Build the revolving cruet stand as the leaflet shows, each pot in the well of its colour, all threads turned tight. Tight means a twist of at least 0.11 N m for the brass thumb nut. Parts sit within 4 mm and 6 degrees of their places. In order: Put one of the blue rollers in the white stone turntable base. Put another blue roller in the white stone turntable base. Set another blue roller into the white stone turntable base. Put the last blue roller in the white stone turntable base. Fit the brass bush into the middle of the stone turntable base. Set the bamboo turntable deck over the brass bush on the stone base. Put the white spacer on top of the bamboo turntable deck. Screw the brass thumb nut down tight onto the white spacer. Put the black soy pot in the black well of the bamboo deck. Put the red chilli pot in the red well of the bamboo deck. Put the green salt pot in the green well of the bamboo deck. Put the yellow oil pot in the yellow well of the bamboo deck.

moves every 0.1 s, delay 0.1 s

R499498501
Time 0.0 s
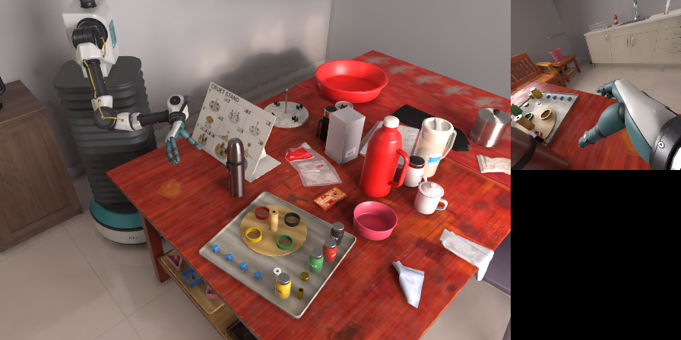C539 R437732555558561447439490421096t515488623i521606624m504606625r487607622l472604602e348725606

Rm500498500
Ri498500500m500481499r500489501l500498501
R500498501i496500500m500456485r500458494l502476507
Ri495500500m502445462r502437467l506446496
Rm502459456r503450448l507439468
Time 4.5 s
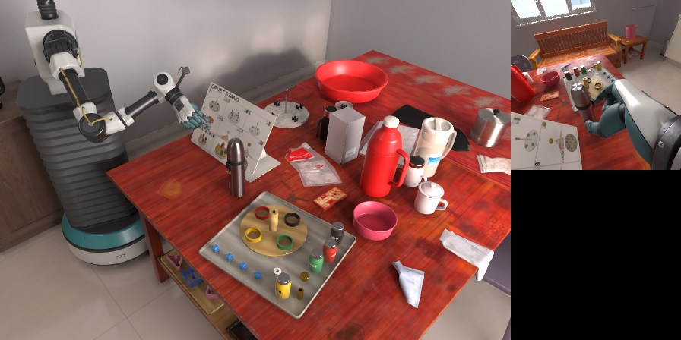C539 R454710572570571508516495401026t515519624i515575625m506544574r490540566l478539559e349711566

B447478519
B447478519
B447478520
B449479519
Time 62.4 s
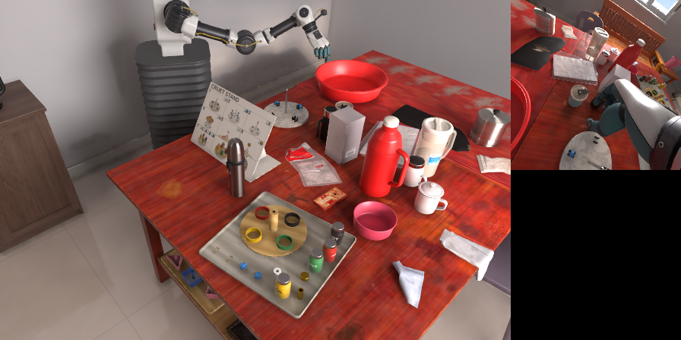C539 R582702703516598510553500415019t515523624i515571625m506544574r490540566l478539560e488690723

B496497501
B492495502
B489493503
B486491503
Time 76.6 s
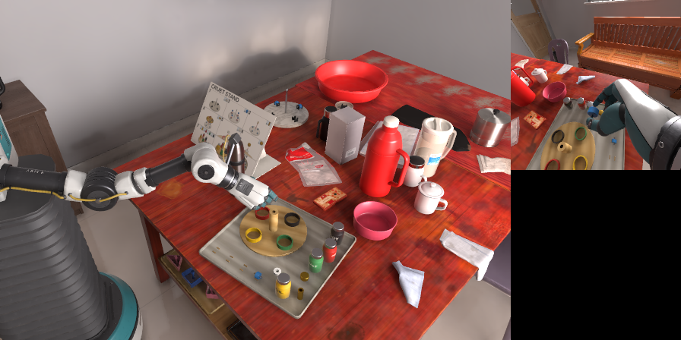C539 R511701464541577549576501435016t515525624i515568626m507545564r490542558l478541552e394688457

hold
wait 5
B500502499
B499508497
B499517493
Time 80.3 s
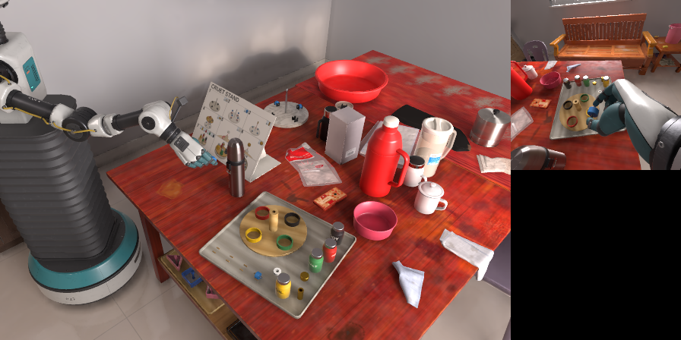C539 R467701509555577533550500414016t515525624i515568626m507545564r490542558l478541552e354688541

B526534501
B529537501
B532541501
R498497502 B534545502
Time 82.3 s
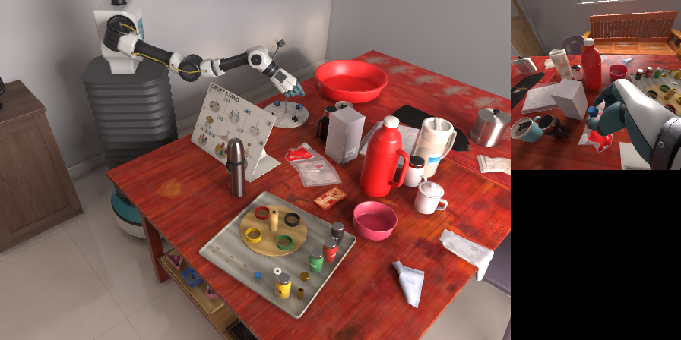C539 R549701622555577534552500415016t516525624i515568625m507545564r490542558l478541552e435688651

B538550501
B537547501
B533543502
B531540502
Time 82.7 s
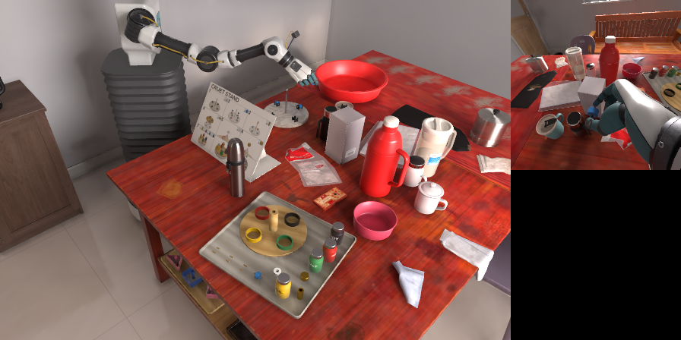C539 R565701645554577534553500415016t515525624i515567625m507545564r490542558l478541552e451688673

B527536501
B524531501
B521527501
B518523501
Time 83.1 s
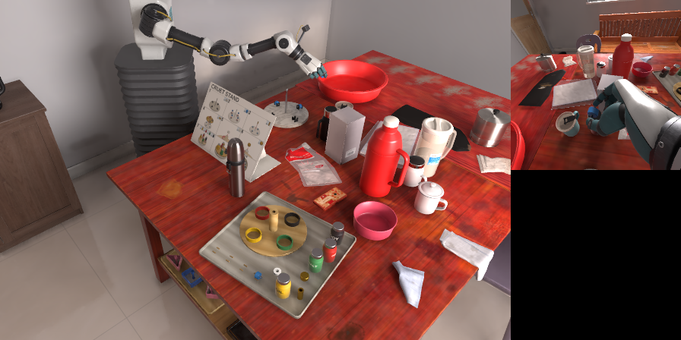C539 R576701661554577534553500415016t515525624i515567625m507545564r490542558l478541552e462688689

B514518500
B510513500
B506508500
hold
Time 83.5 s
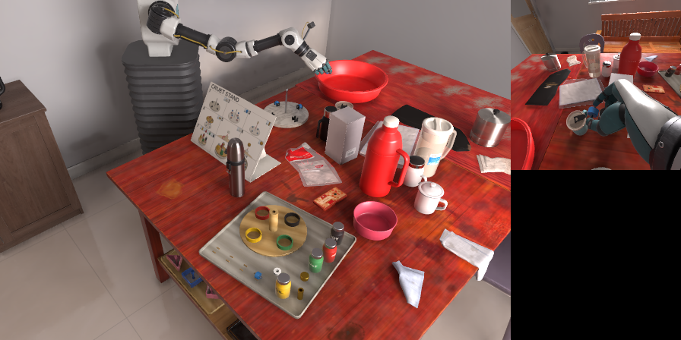C539 R582701670554577534553500415016t515525624i515567625m507545564r490542558l478541552e468688697

hold
hold
hold
hold
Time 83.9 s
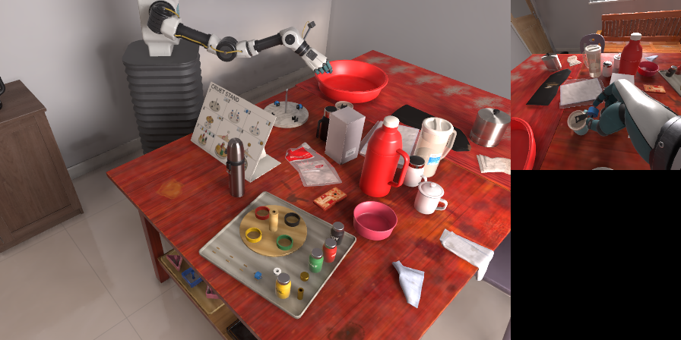C539 R582701670554577534553500415016t515525624i515567625m507545564r490542558l478541552e469688698

hold
hold
hold
hold
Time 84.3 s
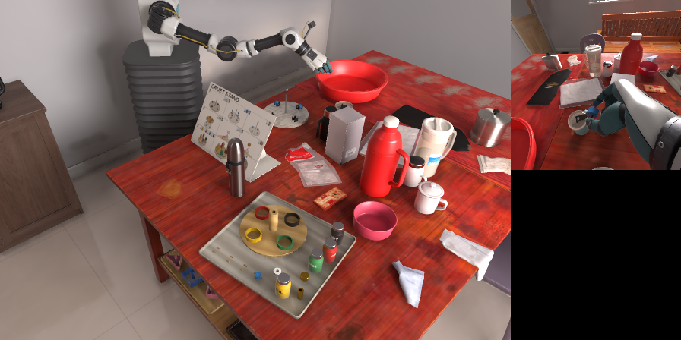C539 R583701670554577534553500415016t515525624i515567625m507545564r490542558l478541552e469688699

hold
hold
R498510506500503500500
R497523512500506499500
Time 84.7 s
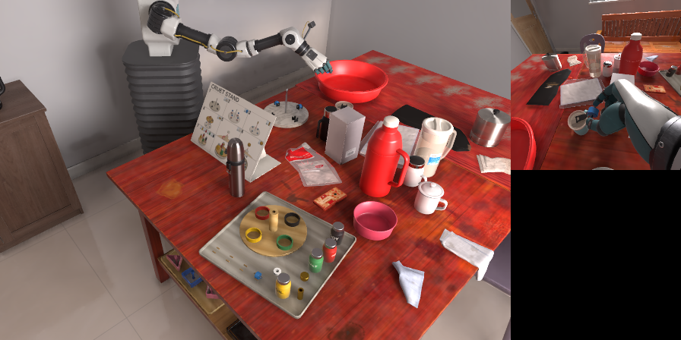C539 R583701670554577534553500415016t515525624i515567625m507545564r490542558l478541552e469688699

R495539519500508499500
R494545521500510499500
R491551521500510499500
R488552520500509498500
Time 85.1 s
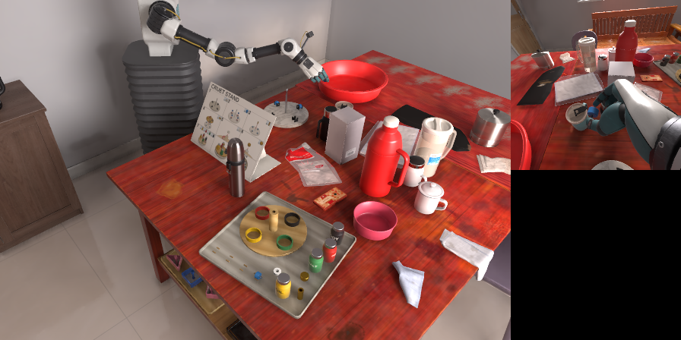C539 R581717677559576528543500410016t515525624i515567625m507545564r490542558l478541552e466697704

R482551516501506498500
R476550513
R470546509501500498500
R466544506500497498500
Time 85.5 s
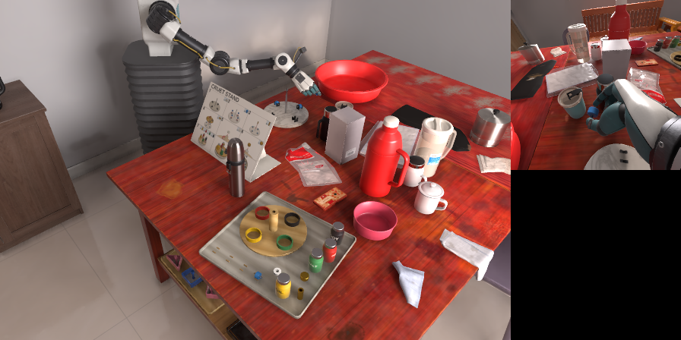C539 R574738682562575524536500407016t515525624i515567625m507545564r490542558l478541552e458710709

R461542503500495498500
R459539500501493498500
R459538499501493498500
R464535499501493498500
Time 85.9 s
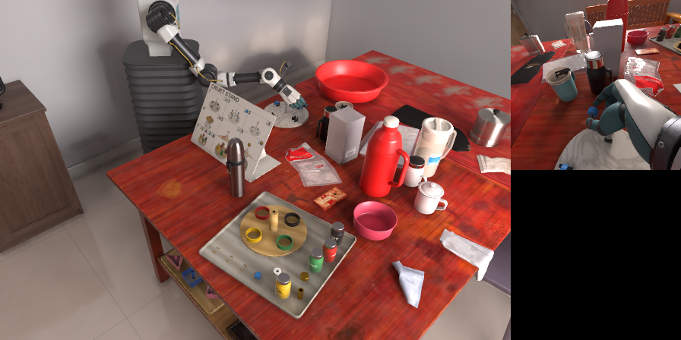C539 R559755683562573529543500410016t515525624i515567625m507545564r490542558l478541552e442726707

R476529501
R487522501500497499500
R495512501
hold
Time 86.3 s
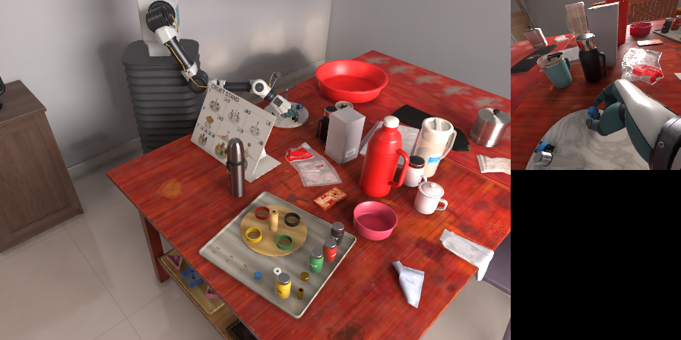C539 R551766683562572533548499412016t515525624i515567625m507545564r490542558l478541552e430733704

Rt502508498
hold
hold
hold
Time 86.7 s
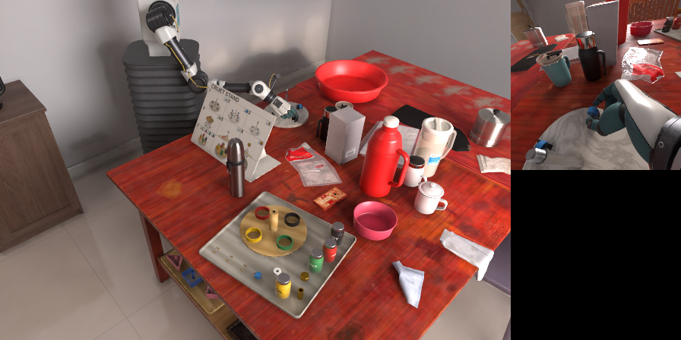C539 R551767683562572533548499412016t516525624i515568625m507545564r490542558l478541552e430733704

Rt500507499
R500498500
hold
hold
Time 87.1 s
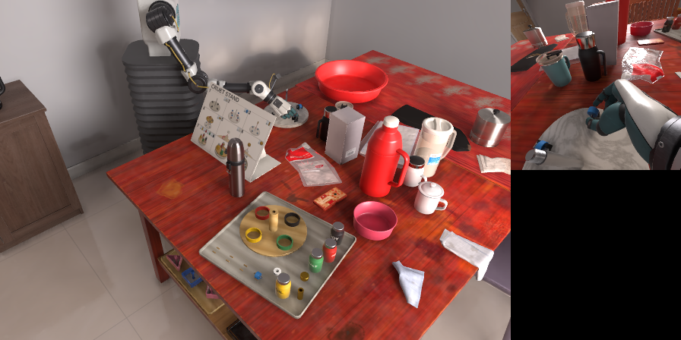C539 R551767683562572533548499412016t516525624i515568625m507545564r490542558l478541552e430733704

hold
R500501502500499500500
R501504502
R500508502
R499510502
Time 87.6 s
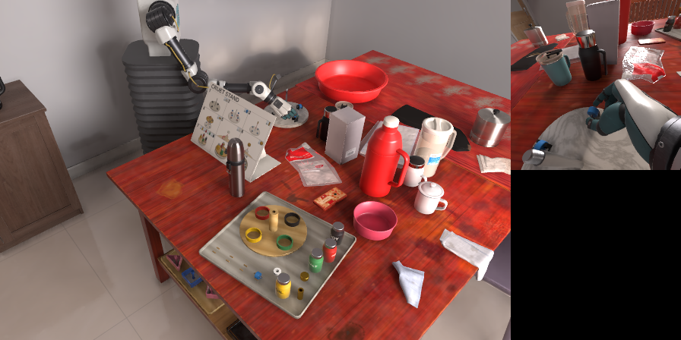C539 R551768683561572533549499413016t516525624i515568625m507545564r490542558l478541552e430733704

R499511501
R499509501
R499504500
R499502501
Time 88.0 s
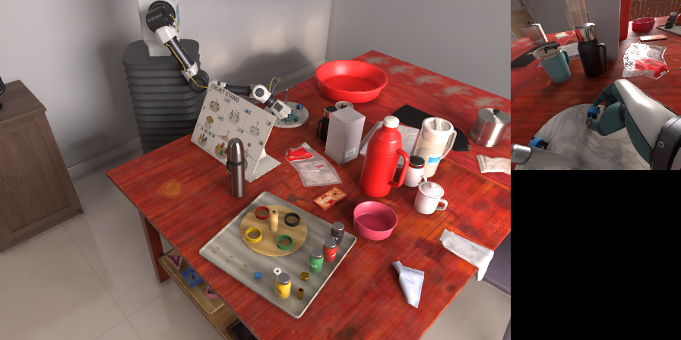C539 R551772683561572534549499413016t516525624i515568625m507545564r490542558l478541552e431733704

hold
hold
hold
Rt500504499i500497499
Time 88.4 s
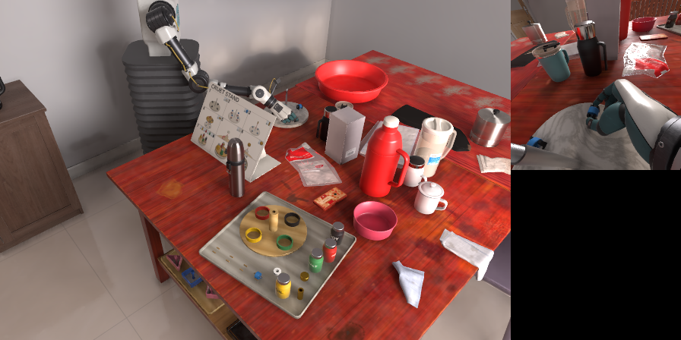C539 R551773683561572533549499413016t515525624i515568625m507545564r490542558l478541552e431733704

Rt501500500i500499500
Rt500498500i500502500
R498496500t500496500i500504500
R492489496t500494500i500506500m500499503r500500502l500500502
